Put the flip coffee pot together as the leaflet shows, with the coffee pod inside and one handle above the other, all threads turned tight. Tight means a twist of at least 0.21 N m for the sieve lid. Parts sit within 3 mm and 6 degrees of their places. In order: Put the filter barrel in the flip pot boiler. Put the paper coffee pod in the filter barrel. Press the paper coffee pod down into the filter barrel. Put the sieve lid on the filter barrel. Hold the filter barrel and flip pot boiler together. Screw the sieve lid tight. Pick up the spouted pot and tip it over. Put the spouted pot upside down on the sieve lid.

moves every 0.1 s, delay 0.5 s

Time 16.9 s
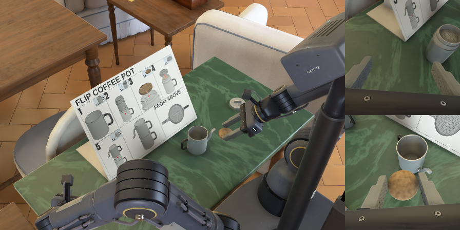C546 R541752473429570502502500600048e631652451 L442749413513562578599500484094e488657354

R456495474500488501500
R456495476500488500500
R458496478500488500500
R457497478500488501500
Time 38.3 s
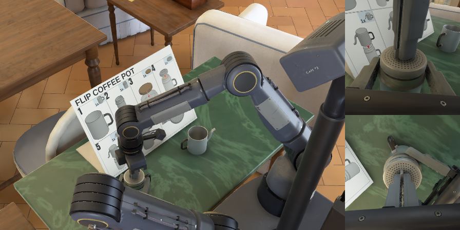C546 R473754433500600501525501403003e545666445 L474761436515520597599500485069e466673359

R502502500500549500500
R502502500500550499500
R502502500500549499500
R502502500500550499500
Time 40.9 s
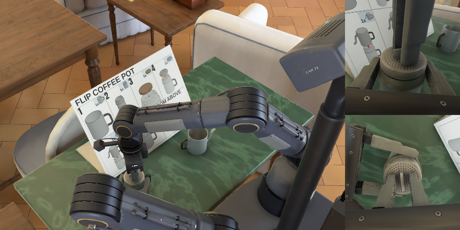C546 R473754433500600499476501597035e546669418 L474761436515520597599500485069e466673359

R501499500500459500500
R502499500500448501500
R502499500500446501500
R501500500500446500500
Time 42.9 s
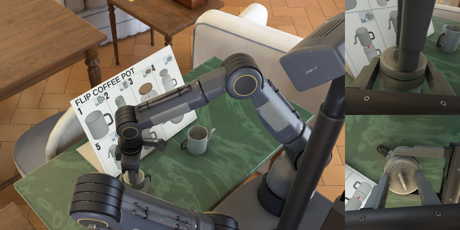C546 R474754433500600501516501401043e545666446 L474761436515520597599500485069e466673359

R501499500500446500500
R501499500500447500500
R501499500500447500500
R502499500500447500500
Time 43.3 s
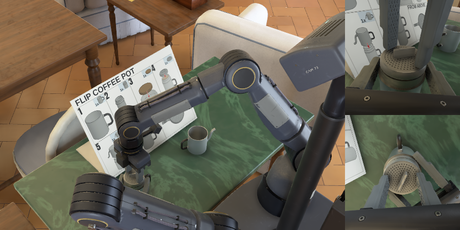C546 R474754433500600501580501441043e545668452 L474761436515520597599500485069e466673359

R502500500500447500500
R501500500500447500500
R501500499500447501500
R501499500500446501500
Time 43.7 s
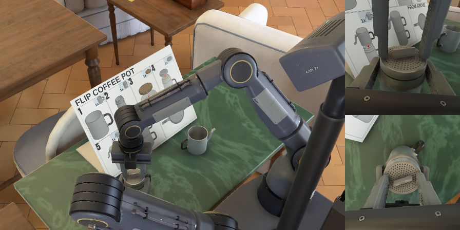C546 R473754433499600500599501515043e544670459 L474761436515520597599500485069e466673359

R502499500500446500500
R501499500500446500500
R502500500500450500500
R502500500500469500500
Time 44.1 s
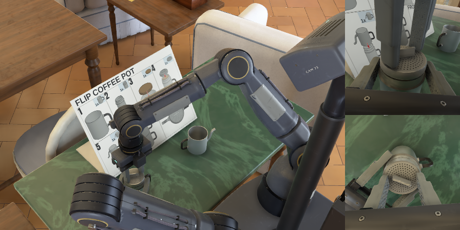C546 R473754433499600500560501580043e543674465 L474761436515520597599500485069e466673359

R502499500500488500500
R501499500
R501499500500501500460
R501500500500501500460
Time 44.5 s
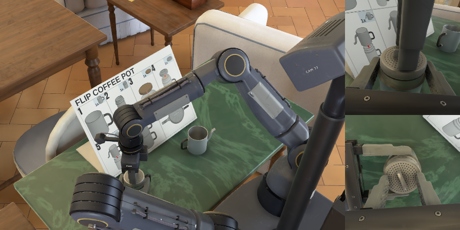C546 R473754433500600499486501599043e541678470 L474761436515520597599500485069e466673359

R501499500500500500460
hold
hold
R502500500500500500471
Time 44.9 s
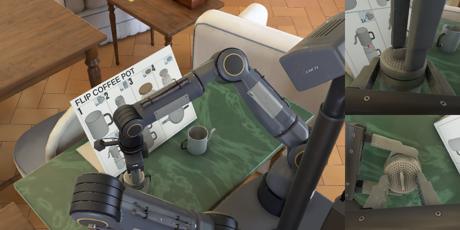C546 R474754433500600499476501597043e541679470 L474761436514520597599500485069e466673359

hold
hold
hold
hold
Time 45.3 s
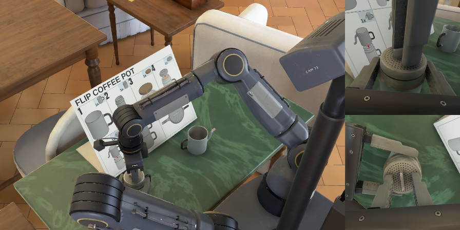C546 R473754433500600499476501597015e541679470 L474761436514520597599500485069e466673359

R501500500500511500500
R501501500500530500500
R501501500500543500500
R501502500500548500500
R501502500500549500500
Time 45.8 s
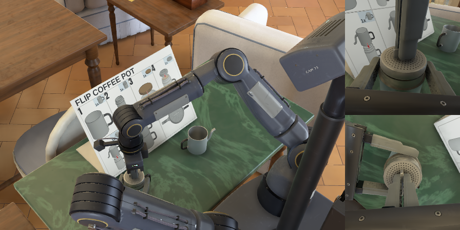C546 R474754433500600499476501597003e541679470 L474761436515520597599500485069e466673359

R501502501500549500500
R501502501500548500500
R501502501500548500500
R501502501500549500500
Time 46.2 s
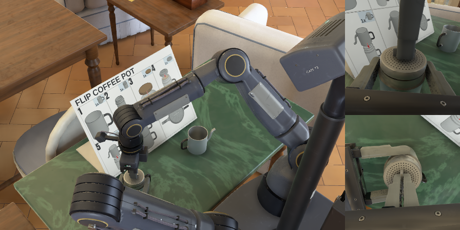C546 R474754433500600499528501596003e542676467 L474761436515520597599500485069e466673359

R501501501500549500500
R502502501500548500500
R502502501500548500500
R502502501500550499500
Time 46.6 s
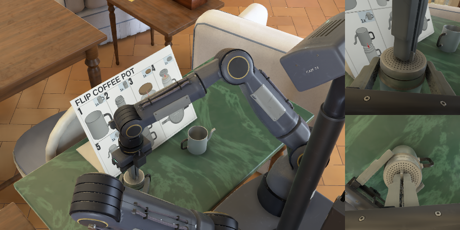C546 R473754433499600499584501555003e543672462 L474761436515520597599500485069e466673359

R502502501500549499500
R502502501500549500500
R502502501501548500500
R502502501500549499500
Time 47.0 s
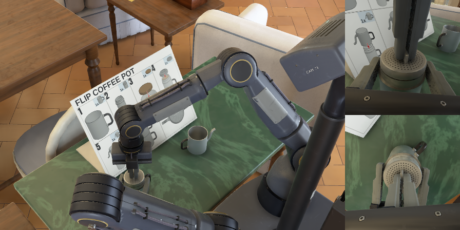C546 R473754433499600500599501488003e544669457 L474761436515520597599500485069e466673359

R502502501500549499500
R502502501500548500500
R502502501501549500500
R502502501501549500500
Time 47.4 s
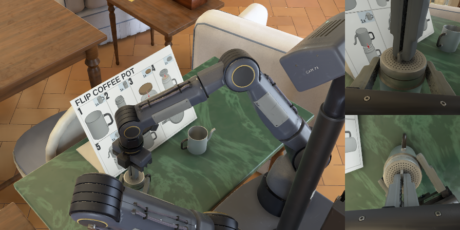C546 R473754433499600500568501426003e545667451 L474761436515520597599500485069e466673359

R503502500500549500500
R503502500500549500500
R503502500500549499500
R502503500500549499500
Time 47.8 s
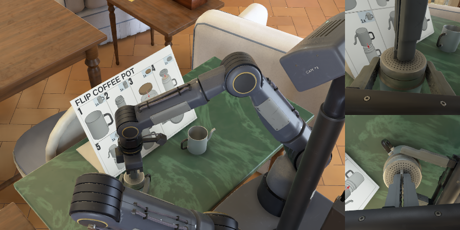C546 R473755433500600500504500400003e545666445 L474761436515520597599500485069e466673359

R502502500500549499500
R502502500500549499500
R502502500500549499500
R502502499500549500500
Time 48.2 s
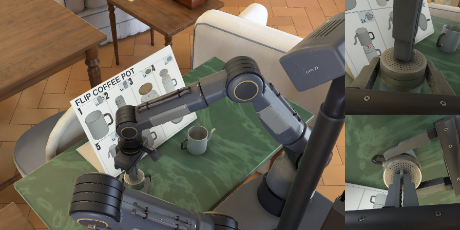C546 R473755433500600500439500421003e546665439 L474761436515520597599500485069e466673359

R502502499500549500500
R502502499500548500500
R502503499499549500500
R502502499499545500500
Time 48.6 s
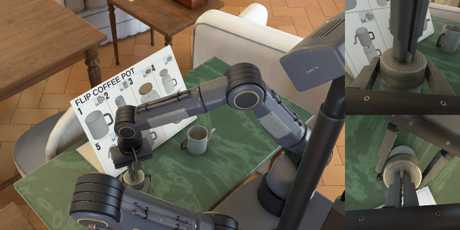C546 R473755433501600500402501480003e546666433 L474761436515520597599500485069e466673359

R501502499499536500500
R501502499500529500500
R501502499500524500500
R501502499500521500500
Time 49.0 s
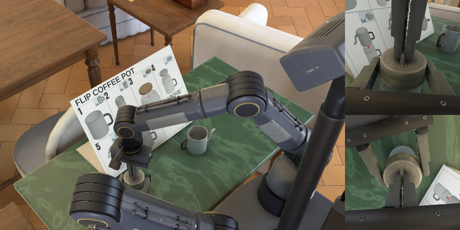C546 R474755433501600500412500548003e546666426 L474761436515520597599500485069e466673359

R501502500499520500500
R501502500499520500500
R501502500500521500500
R501502500500519500500
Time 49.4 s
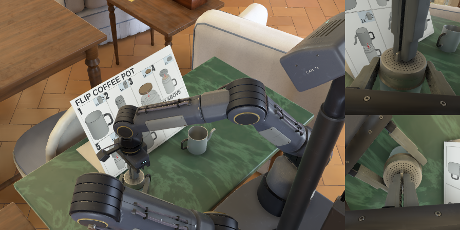C546 R474755433501600500442501581003e546667422 L474761436515520597599500485069e466673359

R501502500500511500500
R501499500500498500500 L501499500500500500500
hold
hold
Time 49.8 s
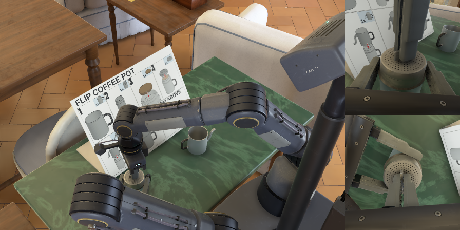C546 R474755433501600499467501594003e545668420 L474761436515520597599500485069e466673359

hold
hold
R502499500500499500522 L502499500500501500525
hold
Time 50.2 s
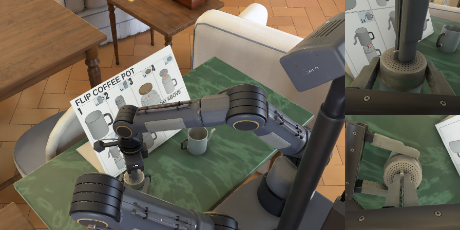C546 R473755433501600499471501596003e545668419 L474761436515520597599500485069e466673359

hold
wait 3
L501500499
R502494500 L501499495
R503487500500500501540 L499497488
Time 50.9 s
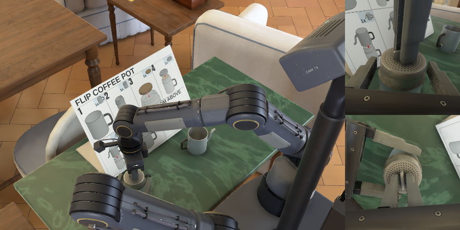C546 R474755433501600499471501596024e546668419 L474761436515520597599500485093e466673359

R510478501499500503540 L498494479
R519471503499501506540 L497493473
R527468505498501508540 L495490472500499495500
R533470507498500510540 L492486474499497489500
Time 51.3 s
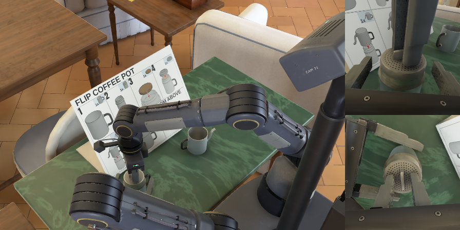C546 R474754433501600499471501596025e546668419 L474761435516520597599500484094e466673359

R538474511497500511540 L490482483499495481500
R541478515497501512538 L489478493499493473500
R543485522497501512500 L489473501498491466500
R543493528497501512500 L491470507498490463500
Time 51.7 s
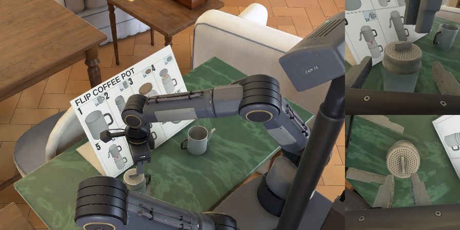C546 R480743434493600497471501596040e558659421 L472758425515520597599497485094e470670354

R541501531497501512500 L496472510498491463500
R538507533497501512500 L500474513498491464500
R535511534497501511500 L503475516498490464500
R533513534498501511500 L506475518498490463500
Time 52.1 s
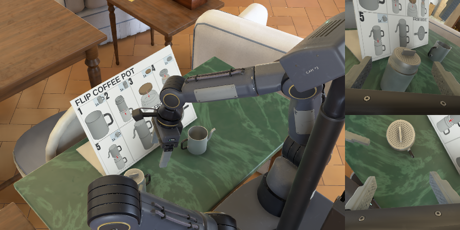C546 R496734441476597493472500596093e582648430 L467749420512516598592461495094e478664352

R532515535498501512500 L508477518498490463500
R531516535497500512500 L508479518498491464500
R528517535497501511500 L509480519499491464500
R526519535498501511500 L510479520498490462500
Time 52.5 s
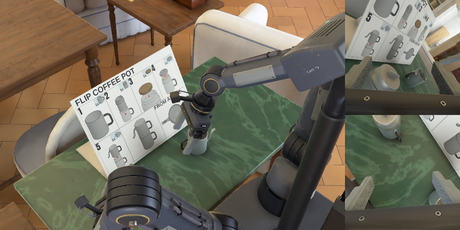C546 R512736455459590488473500596093e603646446 L466738426507514599559419507094e487658352

R524519532498500510500 L510481518498491465500
R524519531498500510500 L509484516498492469500
R519515527499500509500 L507487513499493474500
R514510520500500507500 L506490510499495480500
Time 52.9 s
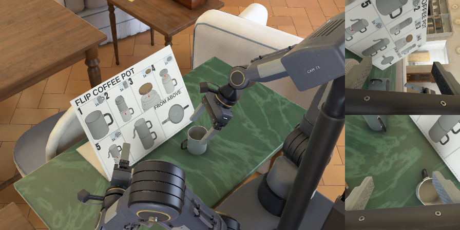C546 R525743470444581485474500597093e617649457 L469729434501514599507401514094e498653351

R508506512500500504500 L504494505500497488500
L502496502
hold
hold
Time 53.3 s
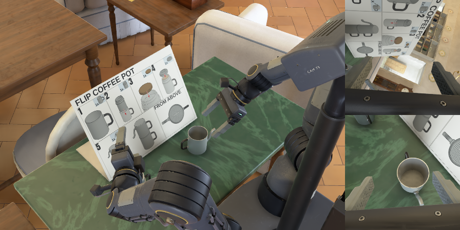C546 R534751483433572482475500597093e610648459 L472722441496517598460409514094e507650348

hold
hold
hold
R500500499 L501500499
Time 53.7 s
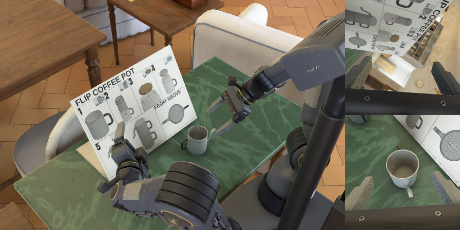C546 R536753487430569482475500597093e605649461 L473720443495517598450414513094e509650347

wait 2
R500500499
R497503498
R493507497
R487513496
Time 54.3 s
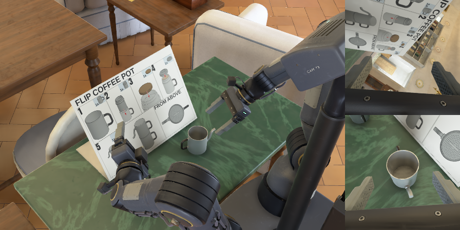C546 R536753486430569482475499597093e605649461 L473721443495517598451414513094e509650347

R483517496e462504509
R480520495e458507510
R480520494
R484517495
R488512497
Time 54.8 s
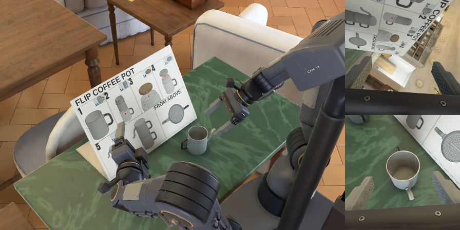C546 R533755486430569482475499597093e598649462 L473721443495517598451414513094e509650347

R493507498
R497504498500501500500
R499501499
hold
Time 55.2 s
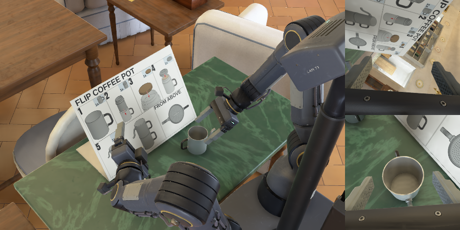C546 R525764483430570482475500597093e582652466 L473721443495517598451414513094e509650347

hold
R501499499500500500460
R501499499500500500460
R501500500500500500460
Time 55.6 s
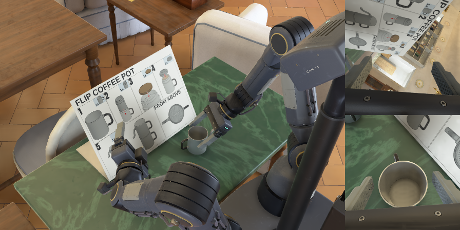C546 R522767483430570483476500597093e579653467 L473721443495517598451414513094e509650347

R501500500
R501499499500500501460
R501499499500500501460
R501499500500500500490
R501499500500500500490
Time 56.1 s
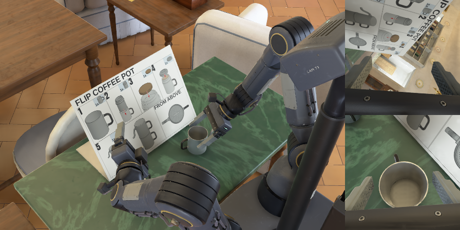C546 R522766483430570483476500597093e579653467 L473721443495517598451414513094e509650347

R501499499500500500490
R501499499
hold
hold
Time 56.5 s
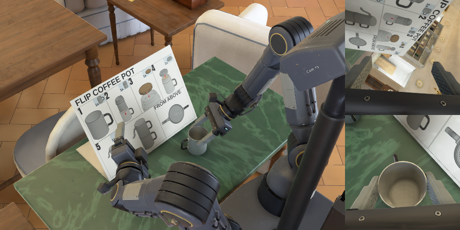C546 R522767483430569483476500597069e579654468 L473721443495517598451414513094e509650347

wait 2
R501494500 L501500505
R500487500 L500501511
R495479499496503501500 L500503520499500500500
R490473498491506503500 L499505526
R481471499483510505500 L500504523
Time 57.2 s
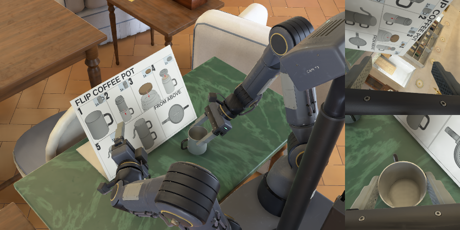C546 R522767483430569483476500597069e579654467 L473721443495517598451414513094e509650347

R473471499477514506500 L501502515
R471473498475516506500 L501501506
R471474498475516507500e492501500
R470473499473517507500e491502500 L501499499
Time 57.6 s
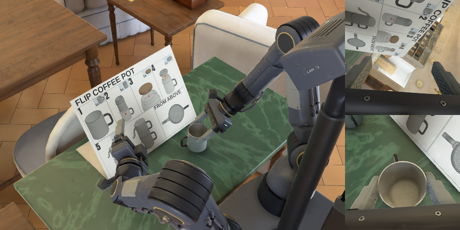C546 R521762483430569482477502597069e584651465 L473721448495518598451414513094e505651349

R469472499472517507500e493502500
R469472500473517507500
R471474500474516507500
R470473500473517507500
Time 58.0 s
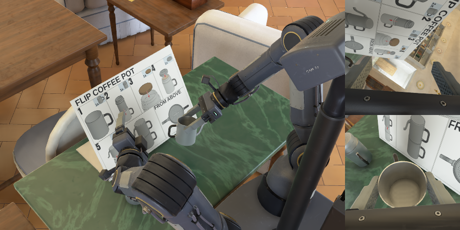C546 R509749482420555477497535594069e585651464 L472723455495518598451414513094e498652353

R469472501473517507500
R471473501474517507500
R475477502477515506500
R481482501481512505500
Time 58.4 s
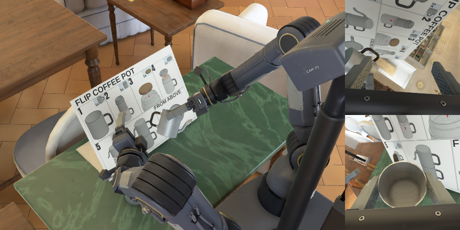C546 R496738482410539479513569571069e582651464 L472723455495518598451414513094e499652353

R487487500487508504500
R494493500494504502500
hold
hold
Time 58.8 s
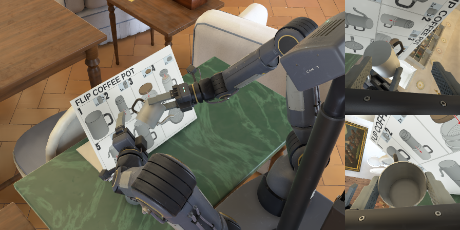C546 R483727482403524490519591536069e581651462 L472723455495518598451414513094e499652353

hold
hold
hold
R501499500
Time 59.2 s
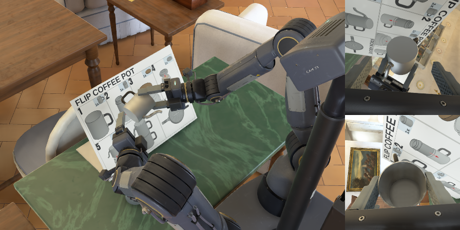C546 R477723483402519497518597519069e580651461 L472723455495518598451414513094e499652353

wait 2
R502499500
hold
L501499501
L501500505500500499500
L501501511
L500503519
L500504525501500500500
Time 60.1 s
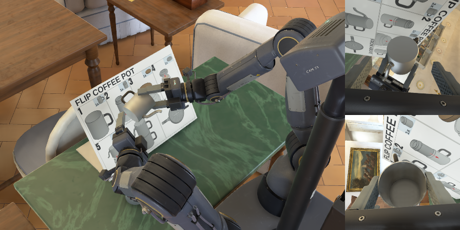C546 R478723483402519497518596519069e580651462 L472723455495518598451414513094e499652353

L500504528
L500504529
L500503524
L500503518
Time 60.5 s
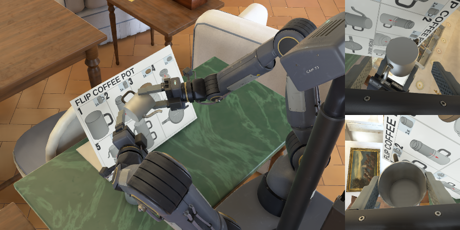C546 R478723483402519497518596519069e580651462 L472724460495518598450415513094e495653356

L501502511
L501500506
hold
hold
